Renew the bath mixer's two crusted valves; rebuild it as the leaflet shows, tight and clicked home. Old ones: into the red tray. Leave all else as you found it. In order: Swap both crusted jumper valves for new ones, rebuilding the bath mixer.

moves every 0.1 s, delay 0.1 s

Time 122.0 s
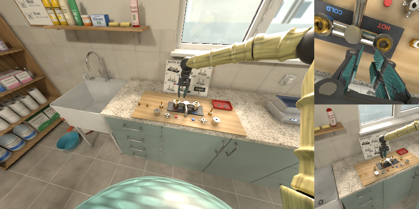C542 R540619413500600500402500522026e603514325

R447504500e465501516
R447505500e465502515
R446506500501500500500e464504515
R446508500e463506514
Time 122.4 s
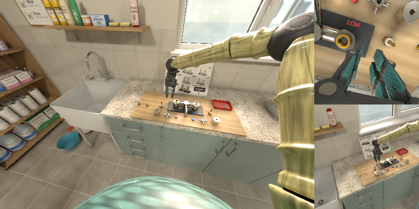C542 R520621413500600499402500522026e591515330

R447510500e462508514
R448512500e461510514
R450515501e462512513
R454519501e464515512
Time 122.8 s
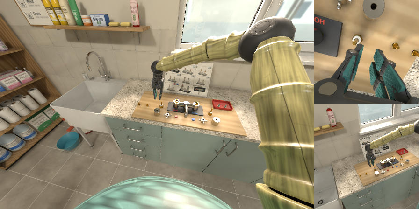C542 R497625413500600500402500522026e574518336

R462520500e469514510
R472518499e477513508
R483512499
R493506499
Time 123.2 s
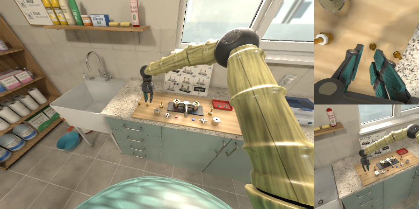C542 R480633414500600500402501522026e560524341

hold
hold
hold
hold
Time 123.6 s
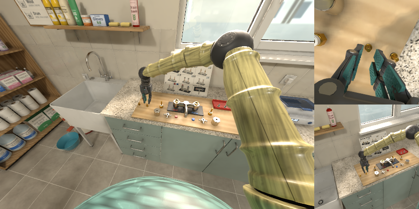C542 R478635413500600500402500522026e559525341

hold
R501500501
hold
R500500500
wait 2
R499505500
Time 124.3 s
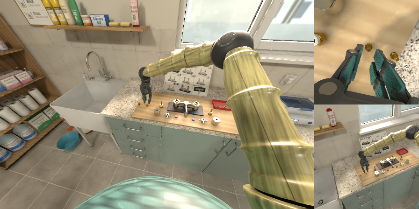C542 R478635414500600500402500522026e559525341

R499511500
R499514500
R500512500
R500509500
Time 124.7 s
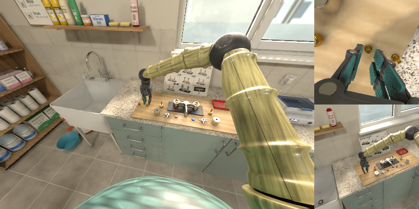C542 R478639414500600500402500522026e558527342

R500504500
hold
R500500499500500500474
hold
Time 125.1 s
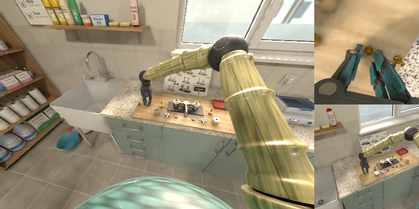C542 R478641414500600500402500522026e557528343

hold
hold
hold
hold
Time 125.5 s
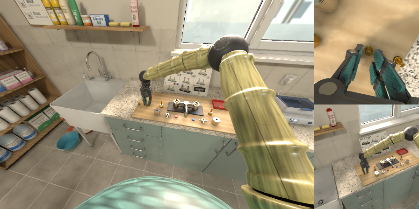C542 R478641414500600500402500522016e557528343

hold
hold
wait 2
R500496500
R501491500
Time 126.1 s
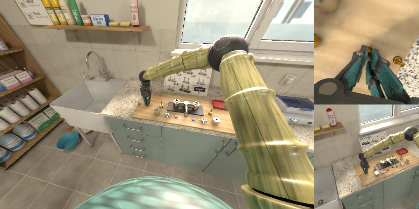C542 R478641414500600500402500522009e557528343

R508482499500498500500e512491496
R518474497500497500500e521486493
R530468497500497500500e529480489
R537466495499496500500e534479486
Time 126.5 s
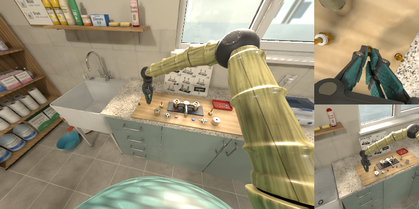C542 R483632413500600501402500519009e562524341

R542469495499496500500e538481485
R545474494499496500500e539484484
R547479494499496500500e539486483
R548483494499496499500e539490483
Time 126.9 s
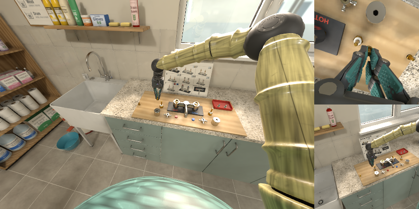C542 R502620411499600500401499513009e578515334

R550486494500496499500e540492483
R551490493500496500500e540494482
R552493493499496500500e539497482
R552495494499496500500e538499481
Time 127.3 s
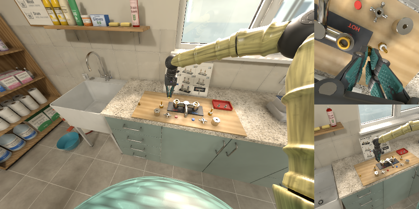C542 R524614408500600501400500507009e596511326

R551498494499496500500e537501482
R551500493500496499500e536503481
R551502494500496499500e535504481
R551504493499496500500e534506481
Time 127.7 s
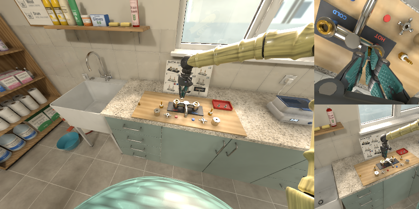C542 R547614405500600501400500501009e613511317

R549505494500496500500e532507482
R546508494500496499500e528508483
R537507495500497499500e521507487
R526506496500497499500e516506490
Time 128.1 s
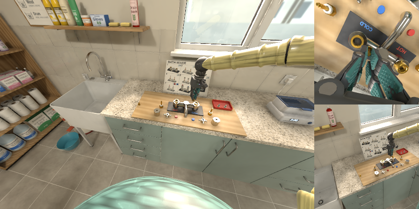C542 R567617403500600500400500494009e627515309

R513503498
hold
hold
hold
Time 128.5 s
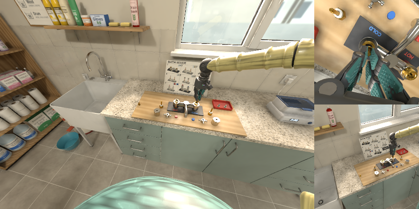C542 R573618402500600500400500492009e632516306

R500504500
R500508500500501500500
R500508500500508500500
R501505500500516500500
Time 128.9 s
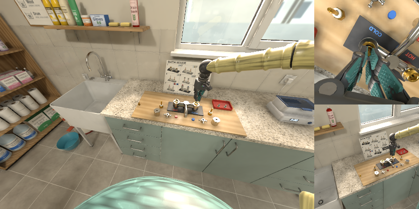C542 R573620402500600500400500495009e631517307

R502503500500519500500
R502504499500518500500e498498500
R501507499500511500500
R500508500
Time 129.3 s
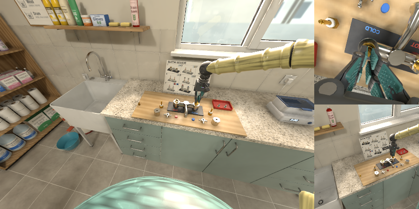C542 R574622402500600500402500521009e630515308

R499505500
hold
hold
R500500500500500500517
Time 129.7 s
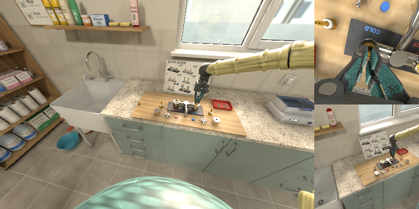C542 R574624402500600500402500521009e629516308

hold
hold
hold
hold
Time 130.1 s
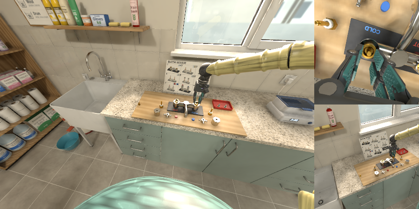C542 R574624402500600500402500521026e629516308

hold
R499489500
R496478500
R481476503e491490501
R464481505e481492510
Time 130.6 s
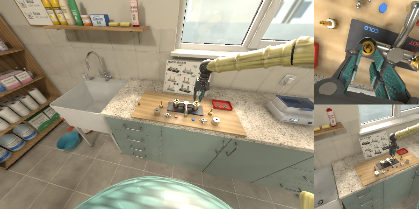C542 R570617402500600500402500521026e627513308

R452489508e472493517
R448495508e468494520
R447499507e466497522
R448503507e466500522
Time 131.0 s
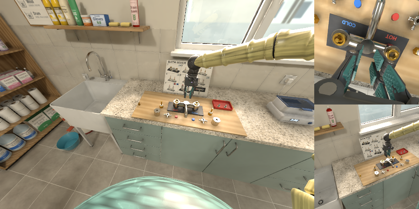C542 R552614405501600500402501521026e618511314

R448506508e465502521
R449508508e464503521
R448508507e464505520
R449509507e464506519
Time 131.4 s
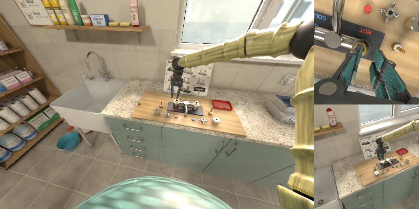C542 R529617408501600499402501521026e602511323

R450511507e463508519
R449511508e462509518
R448512507e461511517
R450512507e461512516
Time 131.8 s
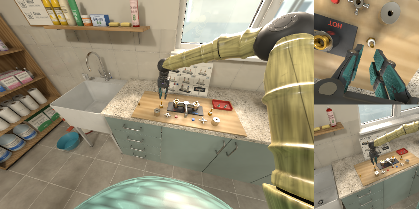C542 R507622412500600499402501521026e585515332

R451513507e461514515
R451513507e460515513
R450514507e460517512
R450514507e459518511
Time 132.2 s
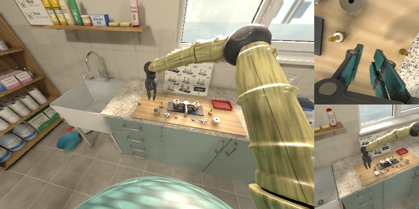C542 R485627415500600499402501521026e567521339

R452514507e460520510
R456514506e463520508
R466511505
R477507503
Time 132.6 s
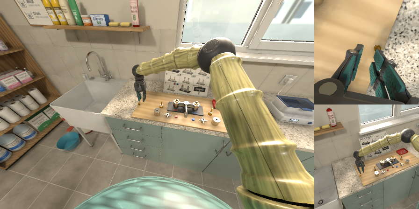C542 R465634418500600499402501521026e549530343

R489503502
R497501500
hold
hold
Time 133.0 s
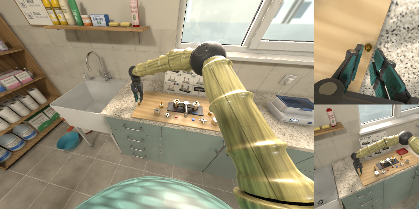C542 R460635419500600499402500521026e543533344

R500505500
R500511500
R500514500
R501512501
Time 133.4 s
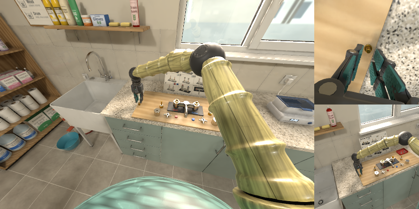C542 R460638419500600500402500521026e543534345

R501508500
R500504499
hold
hold
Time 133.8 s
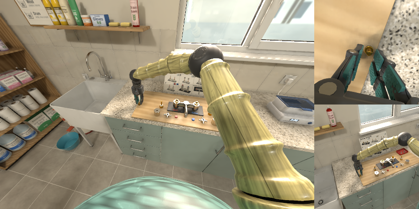C542 R461641419500600500402500521026e543536345

R500500500501500500474
hold
R500500500500500500500
hold
hold
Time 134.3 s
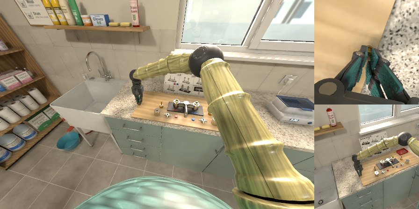C542 R461641419500600500402500521009e543535345

hold
R499496500e503502501
R501491500e505497499
R511483499500499500500e512489497
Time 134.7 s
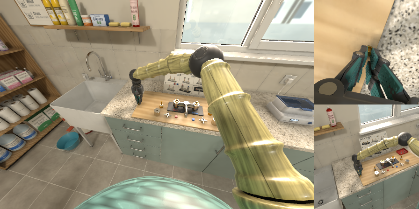C542 R460640419500600500402500521009e543536345

R522476497500497500500
R534472496499496500500
R542473495499495500500
R546477495499495500500e543480490
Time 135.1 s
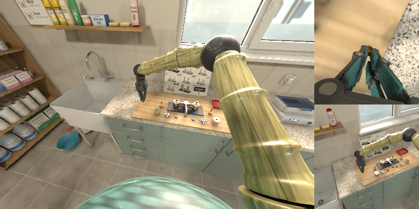C542 R474629417500600501401500516009e556525342

R548481494499495500500e545484490
R550484494499495500500e544487489
R551487495500494500500e543488487
R551489494500494500500e542490487
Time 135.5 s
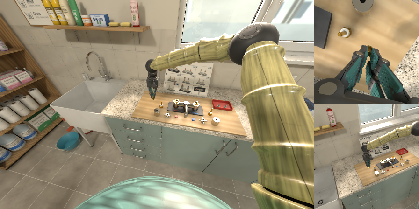C542 R493622415500600501400500509009e571520338

R551491494499495499500e542493486
R552493494499495499500e540495486
R552496494499495500500e540496485
R550496495499495500500e539498484
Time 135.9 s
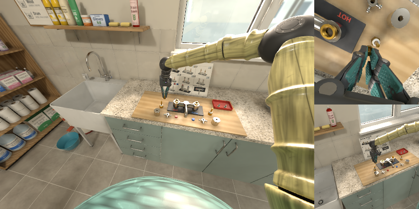C542 R518619412500600500400500500009e594516330

R546497495500495500500e535500485
R537499496500496499500e527500487
R527499497500497499500e519500491
R514500498
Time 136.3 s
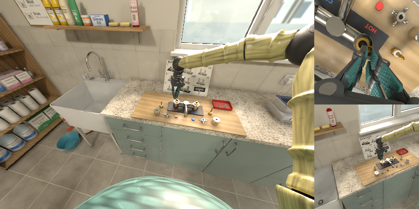C542 R534618411500600500400500494009e604516325

hold
hold
hold
R499504500
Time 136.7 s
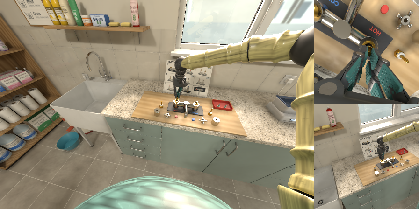C542 R536618410500600500400500493009e607516324

R500508500500501500500
R501508500500507500500
R501505500500515500500
R502503499500519500500
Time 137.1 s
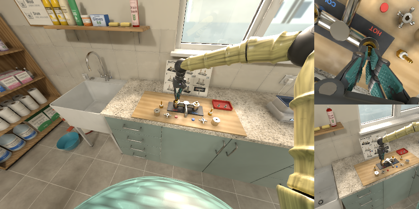C542 R536621410500600500400500501009e606517324

R502504499500518500500e498498499
R501507500500511500500
R501508500
R500505500
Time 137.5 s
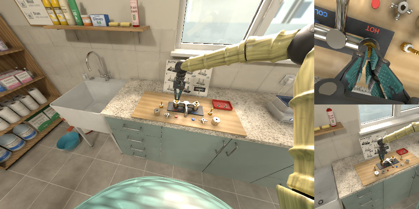C542 R537623410500600500402500522009e605515324

hold
hold
hold
R500500500500500500517
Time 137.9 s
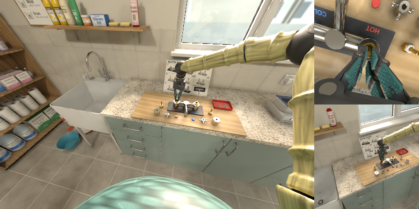C542 R537624410500600500402500521009e605516325

hold
hold
hold
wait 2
R499489500
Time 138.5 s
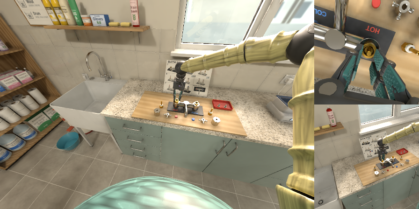C542 R537624410500600500402500522026e605516325

R498479499500498500516
R489479498500488500500
R479487498500476500500e498504504
R472496498500466500500e496511509
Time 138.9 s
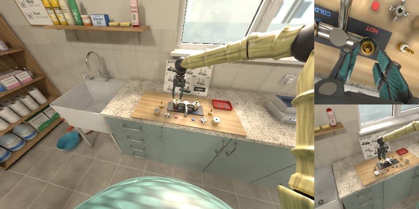C542 R535618410500600500401500514042e604513324

R470502498500461500500e494514511
R470506496500460500500e492516513
R470507496500459501500e492517513
R472510497499459501500e491517513
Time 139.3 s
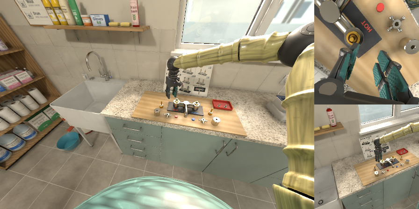C542 R521618408500600500412501452042e601521329

R473511498499458500500e491518513
R476509498500459500500e493518512
R480508497500460501500e496517509
R486506498500464501500e498514507
